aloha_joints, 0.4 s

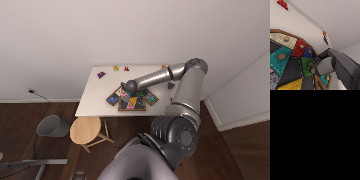R joints 118 74 38 131 -125 -95 141, 363 -315 39, 0 0 -100, 14 -99 0, 4, tips 13 26 104, 13 48 105, 6 37 56, -8 35 50. Torso joints 720. Base. Head -40 55. Camera 105 -48 602, 43 -36 -82, -64 -77 0
[2.063, 1.293, 0.665, 2.281, -2.179, -1.659, 2.468, 0.05, 0.013, 0.026, 0.104, 0.013, 0.048, 0.105, 0.006, 0.037, 0.056, -0.008, 0.035, 0.050, 0.720, 0.000, 0.000, 0.000, -0.699, 0.967]

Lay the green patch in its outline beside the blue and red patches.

[2.038, 1.275, 0.655, 2.266, -2.192, -1.634, 2.490, 0.00, 0.013, 0.033, 0.103, 0.014, 0.042, 0.103, 0.006, 0.037, 0.056, -0.008, 0.035, 0.050, 0.720, 0.000, 0.000, 0.000, -0.697, 0.967]
